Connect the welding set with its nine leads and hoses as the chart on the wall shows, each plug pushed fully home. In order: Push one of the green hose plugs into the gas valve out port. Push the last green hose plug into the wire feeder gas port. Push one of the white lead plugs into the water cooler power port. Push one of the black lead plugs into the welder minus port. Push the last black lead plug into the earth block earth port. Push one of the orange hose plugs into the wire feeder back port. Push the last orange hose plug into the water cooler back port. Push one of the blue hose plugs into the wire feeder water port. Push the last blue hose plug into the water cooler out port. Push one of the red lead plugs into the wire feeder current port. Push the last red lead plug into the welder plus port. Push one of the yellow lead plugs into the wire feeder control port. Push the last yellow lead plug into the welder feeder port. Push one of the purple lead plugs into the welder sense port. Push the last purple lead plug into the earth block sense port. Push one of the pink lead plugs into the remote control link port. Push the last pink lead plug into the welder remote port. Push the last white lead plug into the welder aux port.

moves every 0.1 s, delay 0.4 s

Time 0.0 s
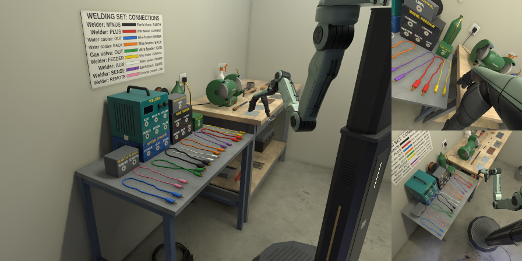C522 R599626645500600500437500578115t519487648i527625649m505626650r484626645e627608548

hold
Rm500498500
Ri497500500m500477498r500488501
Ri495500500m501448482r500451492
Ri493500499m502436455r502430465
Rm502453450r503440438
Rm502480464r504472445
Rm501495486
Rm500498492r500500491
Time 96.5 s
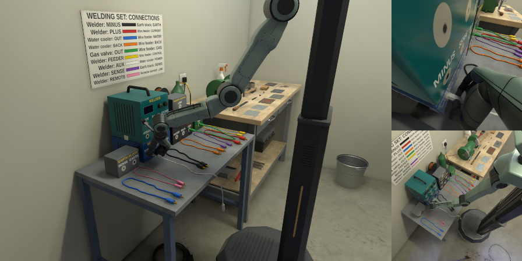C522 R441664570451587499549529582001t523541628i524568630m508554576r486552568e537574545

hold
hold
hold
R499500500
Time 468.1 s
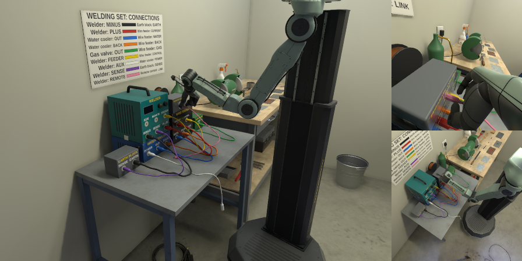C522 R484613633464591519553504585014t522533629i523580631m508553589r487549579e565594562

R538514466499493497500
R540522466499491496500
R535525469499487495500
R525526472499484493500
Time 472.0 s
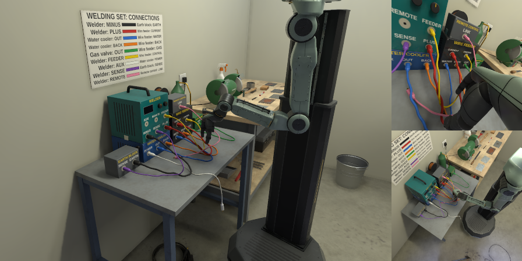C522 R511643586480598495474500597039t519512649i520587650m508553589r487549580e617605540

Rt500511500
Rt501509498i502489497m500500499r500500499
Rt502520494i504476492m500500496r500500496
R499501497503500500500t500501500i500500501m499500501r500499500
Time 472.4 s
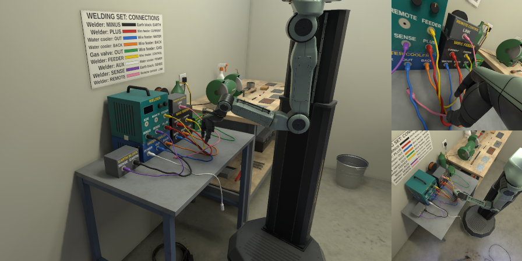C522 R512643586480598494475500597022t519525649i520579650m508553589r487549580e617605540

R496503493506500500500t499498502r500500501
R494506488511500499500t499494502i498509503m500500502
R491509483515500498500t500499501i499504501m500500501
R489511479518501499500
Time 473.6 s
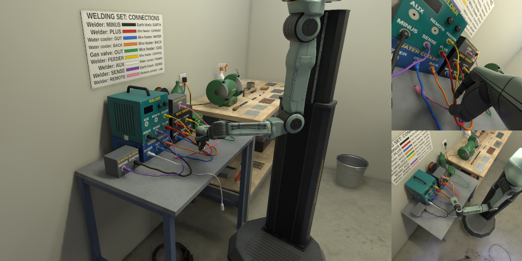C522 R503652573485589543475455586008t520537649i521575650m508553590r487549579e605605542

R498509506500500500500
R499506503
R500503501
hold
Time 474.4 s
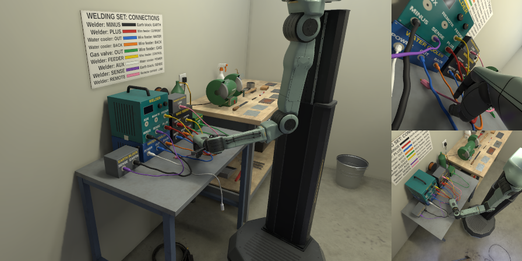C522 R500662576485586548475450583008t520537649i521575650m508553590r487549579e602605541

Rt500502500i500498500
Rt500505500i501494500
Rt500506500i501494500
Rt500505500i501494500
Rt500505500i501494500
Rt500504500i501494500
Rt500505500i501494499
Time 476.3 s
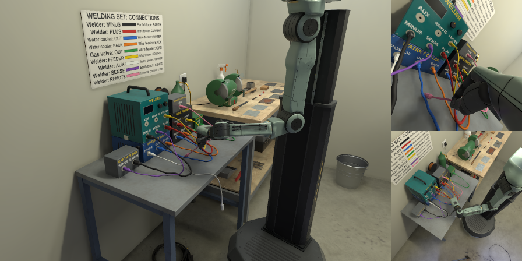C522 R507645571487593535468463587000t520549649i523561650m508553584r487549574e612605543

R502503494485483490500r500501497
R499515491486480490500m500501498
R497521491488482491500m500501498r500501498
R497522493491486493500r500501499
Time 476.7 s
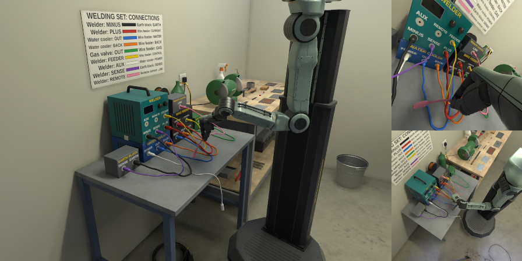C522 R512637571495599509452490587000t520549649i523561650m508553578r487550570e616605543

R497523496495490495500m500501499
R497523499497493497500
R497522501498495498500
R497522501499496499500
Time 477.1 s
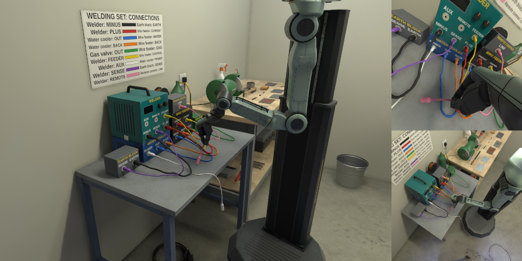C522 R511645566509599491431513571000t520549649i523561650m509554576r486551568e613605542

R498522501499497499500
R498521501499497499500
R498516500499497499500
R499510500
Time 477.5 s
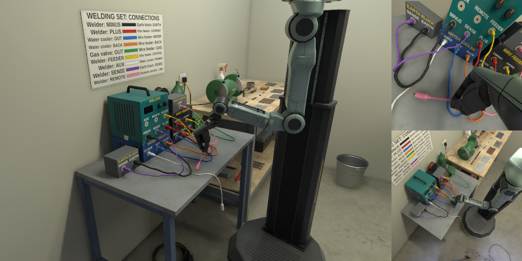C522 R510655566514598489425518564000t520549649i523561650m509554575r486551568e612605542

R500505500500499500500
hold
R500500500
hold
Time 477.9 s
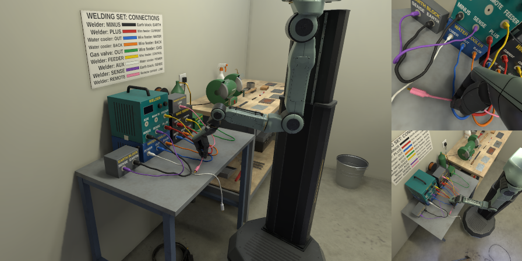C522 R509662566516598488423520561000t520549649i523561650m509554575r486551568e610605542

hold
Ri509460477
Rt503529486i506472485m500499503r500499502
Rt501505496i501497497m500498509r500497507
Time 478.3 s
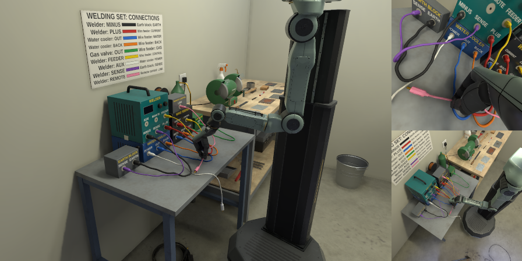C522 R509662566516598488423520560000t520549649i523561650m509554575r486551568e611605542

Rt499488500i498515500m499500509r500499509
Rt499485500i498517500m499500511r500500508
Rt500484501i498517500r500500506
Rt500493500i499507500m500499504r500499503
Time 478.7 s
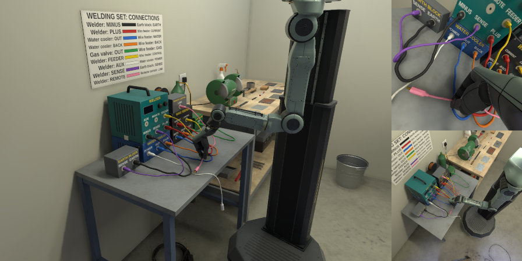C522 R509662566516598488423520560000t520549648i522562650m509553579r487550570e611605542

Rt500499500i500501500
R500499500
R500496500
R499491499i500499500
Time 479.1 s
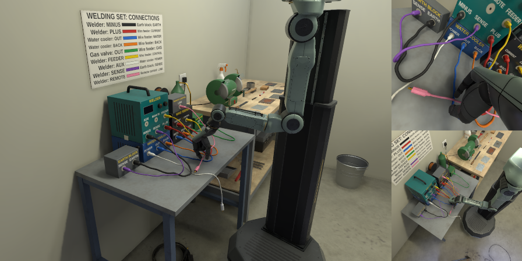C522 R509662566516598488423520560014t520533648i521580650m508553590r487549579e611605542

R498482495
R496475491
R494473487
R493474485
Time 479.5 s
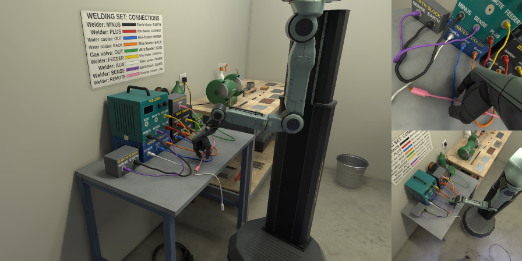C522 R509660566516598488423520560012t519534648i521578650m508552590r487549580e610605542

R493479487
R495486490
R498493495
hold
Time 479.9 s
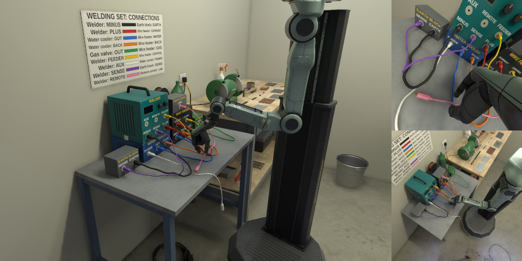C522 R507649561516598488423520561012t519534648i521578650m508552590r487549580e607606543

hold
hold
hold
Rt500499501i499502501
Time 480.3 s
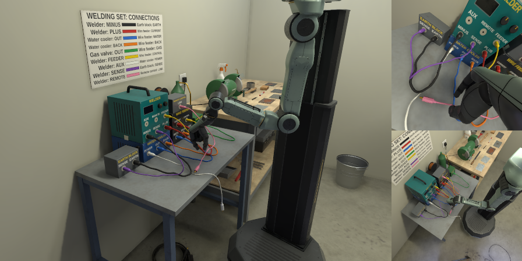C522 R505645558516598488423520560012t519534648i521578650m508552590r487549580e605605543

Rt500489503i499514503
Rt499473503i498528502
Rt500463500i499535499
Rt500464496i500532496
Ri501520496
hold
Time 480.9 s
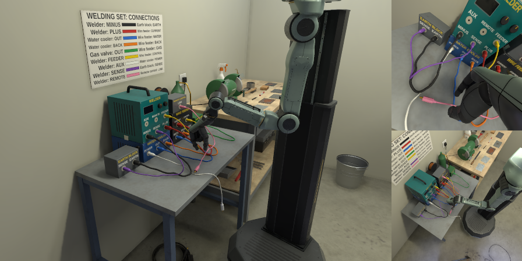C522 R505645558516598488423520560030t519523651i520593653m508552590r487549580e605605543

hold
hold
R499503498498498502500t500507501i499498500
R498507495496496505500t500510501i499495501
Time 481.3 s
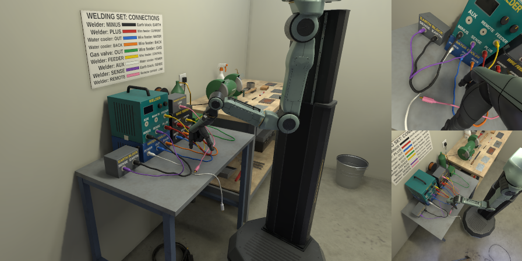C522 R505645558516598488423520560081t519488648i520624649m508552590r487549580e605605543

R498511491494492508500t501512501i500492501
R498516488492489511500t500511500i500493499
R497521485489486514500t500511500i500496498
R496523484486484515500t500510500i500498498
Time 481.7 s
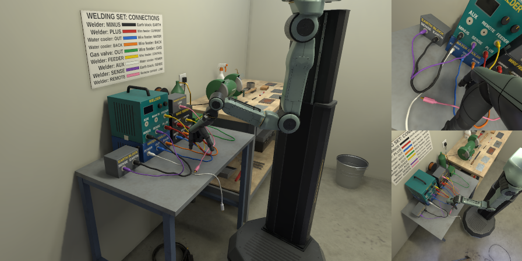C522 R505647557513598485420519557073t519493648i519618651m508552590r487549580e607606543

R496521485486486515500t500510496i500497499
R496518487488488513500t501511489i500493500
R497514490491491509500t502510484i500490496
R498509494493495506500i500489490
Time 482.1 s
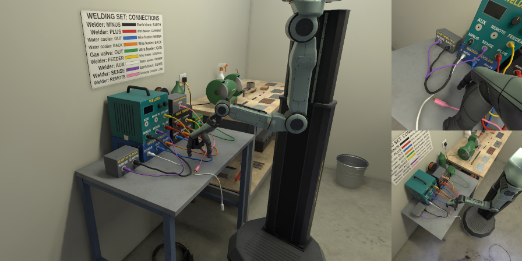C522 R502655550500596472408511537055t519507648i519609650m508552590r487549579e616605541

R499505497t501506490i501490485
R500502499499499501500t501507495i503491485
Rt500508497i502491490
Rt500506499i502491496
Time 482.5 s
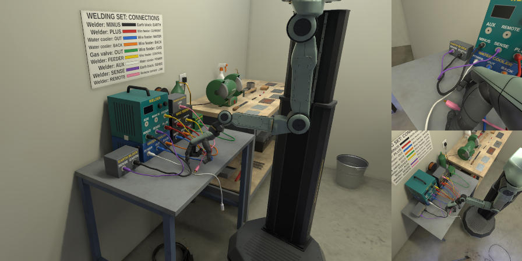C522 R500661545491590458403501522036t521520634i520598646m508552590r487549579e617605539

Rt500503500i500498499
Rt500501499i500497499m500500499r500500499
Rt500498500i500499500m500501500r500500501
Rt500501500i500495500m500501500
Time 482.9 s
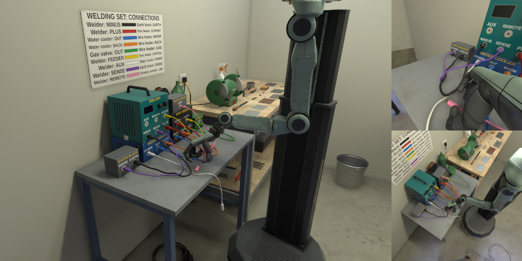C522 R500662545491590457402500522021t522528629i522585630m508552590r487549579e617605539

Rt500503501m500500501r500500501
Rt500504500
Rt501507498i501493498m500499498r500500498
R500501500t500500499i500500501m500500499r500500499
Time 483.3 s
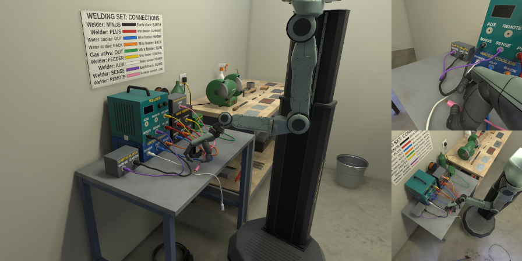C522 R500662545491590457402500522020t522528628i523582630m508553589r487549580e617605539

R499505499502501499500t500501499i500498499
R499509498503501498500t500498501i500503501m500500501r500500501
R499514497503501497500i500502500m500500501
R500517498503501497500
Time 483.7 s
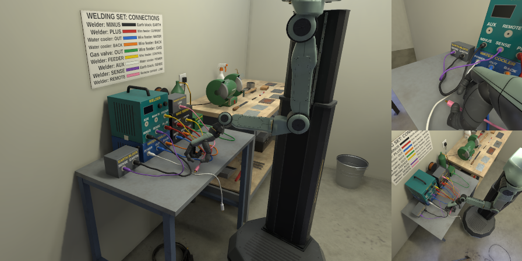C522 R500662545491590457402500522011t522534628i524577630m508552588r487549579e617605539

R500516500
R501512501501501500500
R501508501
R501505500
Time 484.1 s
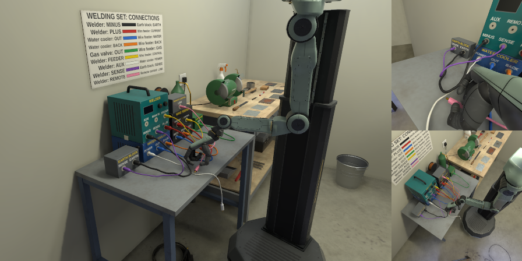C522 R500668544494592462403503523014t522533628i523580630m508552589r487549580e616605540

hold
hold
hold
hold
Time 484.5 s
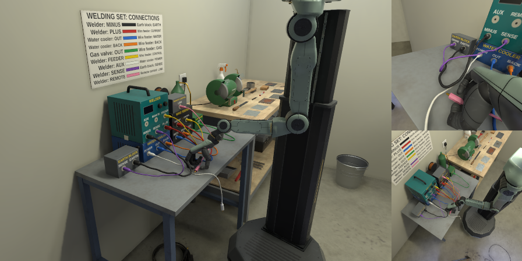C522 R500672545493592462403503524014t522533628i523580630m508552589r487549580e616605540

hold
Rt500502500i500497500
Rt500505500i500495500
hold
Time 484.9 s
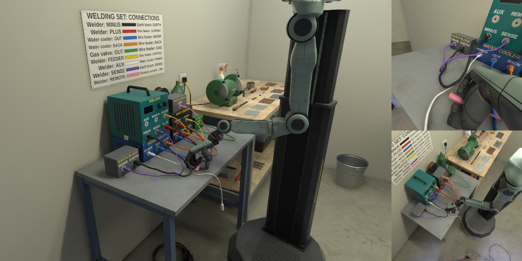C522 R500672545493592462403503524014t522533628i523580630m508552589r487549580e616605540

Ri501495500
Ri501495500
Rt500501500i501495500
Rt500502500i500495500
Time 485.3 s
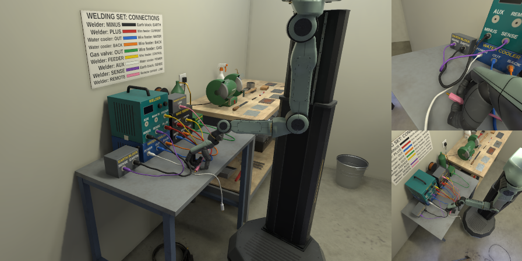C522 R500672545493592462403503524009t522536628i523576630m508552589r487549580e616605540

Rt500500499i500498499
Rt501510495i502490494m500500497r500500497
Rt502519490i504482489m500500496r500500496
R500498500t503524488i505479487
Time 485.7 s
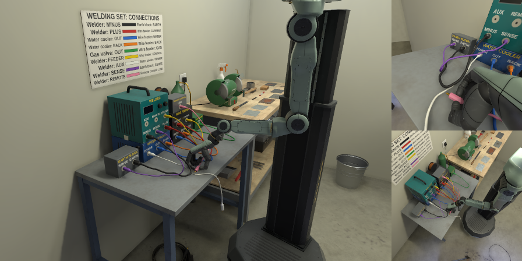C522 R500672545493592462403503524005t522538629i524571631m508552589r487549580e616605540

R499494499m500500496r500500497
R499489498i505479487m500500496r500500497
R499482497m500500496r500500497
R499480497m500500496r500501497
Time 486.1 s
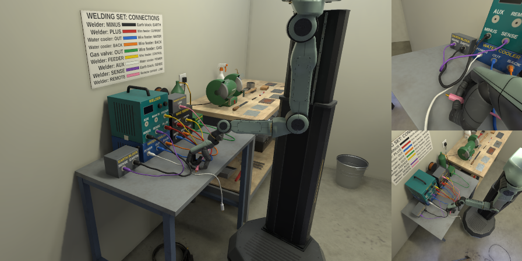C522 R500671545493592462403503524001t521541627i525568629m508552586r487549576e616605540

R499484498t504522488i505478486m500500496r500501497
R499490498
Rm500501497r500501497
hold
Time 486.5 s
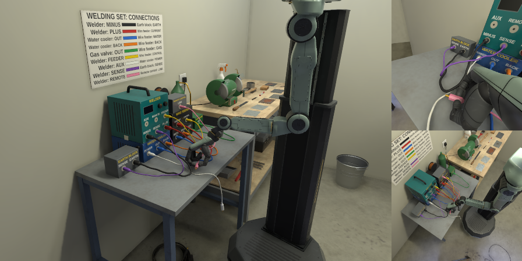C522 R500664544493592463403503524000t521541627i524569630m508553581r487549573e617605540

R500500500
Rm500501499r500501498
R499498501500501500500
R496493504500504500500
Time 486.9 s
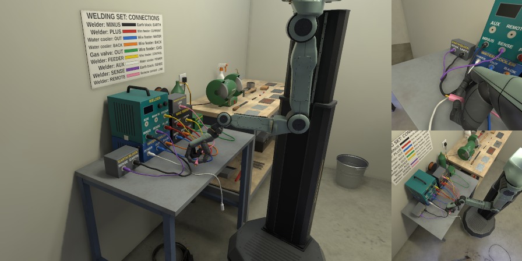C522 R499662543493592462403503524001t521541627i524568630m508554577r487551569e617605540

R490486509500508499500
R483478515499513499500
R478470521499518500500
R473462526499523500500
R472461527499526499500
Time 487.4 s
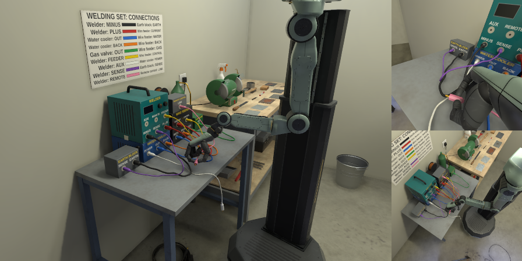C522 R498660545492592463404503529001t521541627i524568630m508554576r486551567e616605540

R472463525499527500500
R475468522499528500500
R480474519499529500500
R484480515499529500500
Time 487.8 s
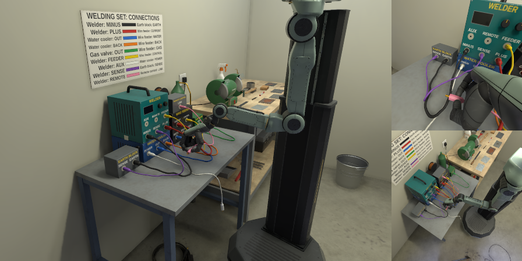C522 R488646555481592464417505556001t521541627i524568630m508554576r486551567e608606542

R487485513499530500500
R488487512499530501500
R488487511499530501500
R488487511499530500500
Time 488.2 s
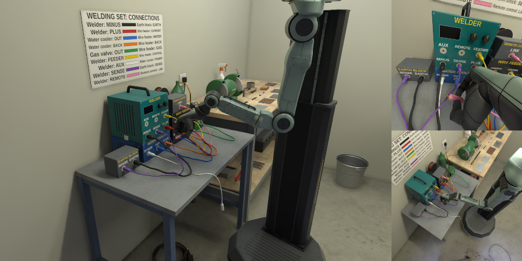C522 R478633565467591473448506585001t521541627i524568630m508554576r486551567e596605544

R488487511499530500500
R486488512500529501500
R483491513500528501500
R481494514499526500500
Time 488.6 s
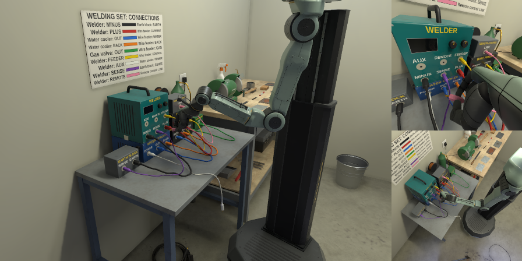C522 R472626571456589488491508599001t521541627i524568630m508554576r486551567e583603543

R478497514499522500500
R477499513500517500500
R480500511500511500500
R485500509500506500500
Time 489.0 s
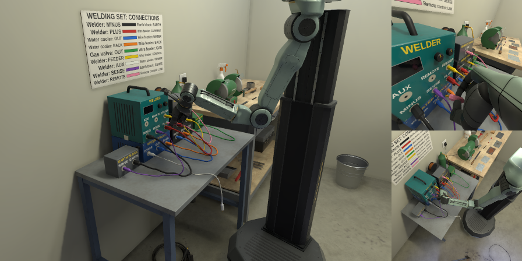C522 R465622578453588507533510594001t521541627i524568630m508554576r486551567e565596543

R491500506500503500500
R496500503
hold
hold
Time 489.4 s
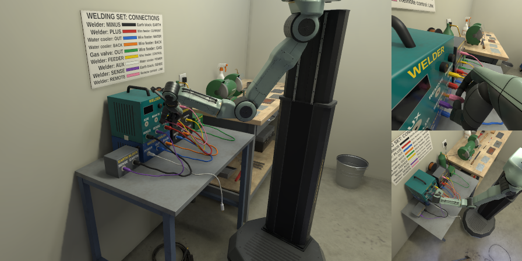C522 R456622584456588517554510584001t521541627i524568630m508554576r486551567e551589544

hold
hold
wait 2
R499500500
R498500500500501500500
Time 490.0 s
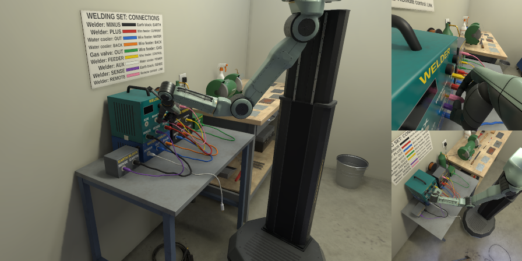C522 R455622585456588518555510583001t521541627i524568630m508554576r486551567e550588544

R497500501
hold
hold
hold
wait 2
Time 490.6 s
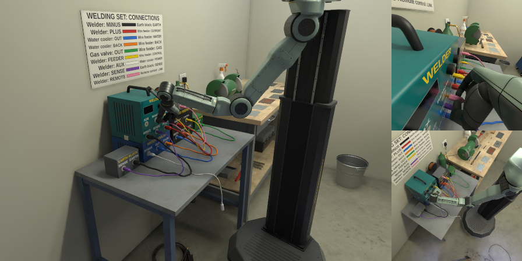C522 R454622585456588518556510582001t521541627i524568630m508554576r486551567e549587544

R499500500
hold
hold
hold
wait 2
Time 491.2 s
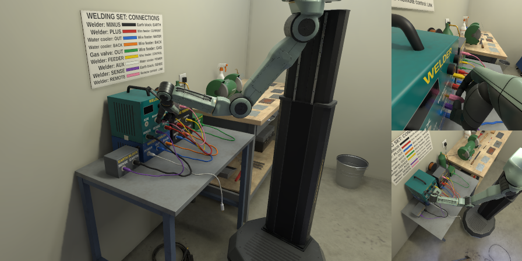C522 R454622585456588518556510582001t521541627i524568630m508554576r486551567e549587544

R499499501500501500500
R497499502
R497500502
R497500502
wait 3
